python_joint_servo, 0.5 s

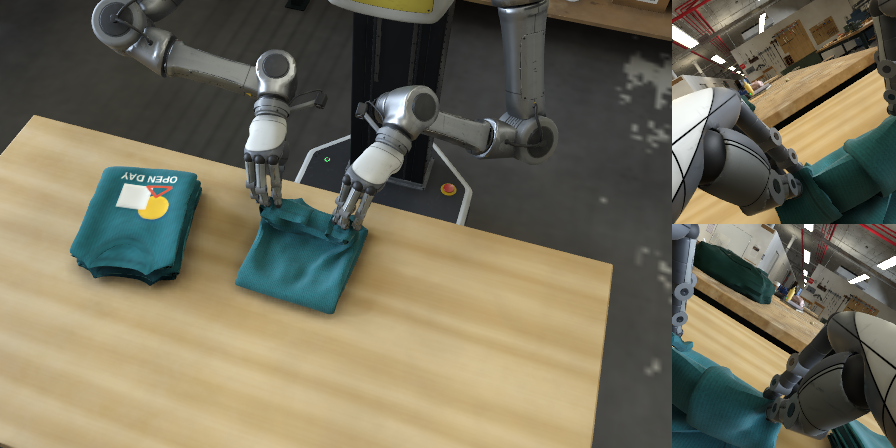R joints 51 47 -83 128 -14 -79 101, 588 -65 903, 49 16 -86, 86 8 50, 0, tips 17 42 135, 26 56 136, 6 58 136, -11 51 132. L joints 18 21 -41 126 -14 -70 49, 591 72 904, 48 -19 -86, -85 12 -51, 0, tips 17 -42 135, 26 -57 137, 7 -59 136, -11 -51 131. Torso joints 688. Base. Camera 1319 298 1908, -57 -19 -80, -31 95 0
right.servo_j([0.897, 0.824, -1.451, 2.228, -0.246, -1.384, 1.758])
right.gripper.move(0.000)
right.move_thumb(0.017, 0.042, 0.135)
right.move_index(0.026, 0.056, 0.136)
right.move_middle(0.006, 0.058, 0.136)
right.move_ring(-0.011, 0.051, 0.132)
left.servo_j([0.314, 0.374, -0.723, 2.204, -0.251, -1.223, 0.862])
left.gripper.move(0.000)
left.move_thumb(0.017, -0.042, 0.135)
left.move_index(0.026, -0.057, 0.137)
left.move_middle(0.007, -0.059, 0.136)
left.move_ring(-0.011, -0.051, 0.131)
torso.move(0.688)
base.move(0.000, 0.000, 0.000)

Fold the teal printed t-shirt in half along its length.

right.servo_j([1.050, 0.860, -1.363, 2.209, 0.076, -1.344, 1.697])
right.move_thumb(0.023, 0.083, 0.113)
right.move_index(0.019, 0.030, 0.123)
right.move_middle(0.006, 0.045, 0.128)
right.move_ring(-0.011, 0.052, 0.131)
left.servo_j([0.520, 0.371, -0.636, 2.165, -0.007, -1.415, 0.826])
left.move_thumb(0.023, -0.083, 0.113)
left.move_index(0.019, -0.030, 0.123)
left.move_middle(0.006, -0.046, 0.129)
left.move_ring(-0.011, -0.052, 0.131)
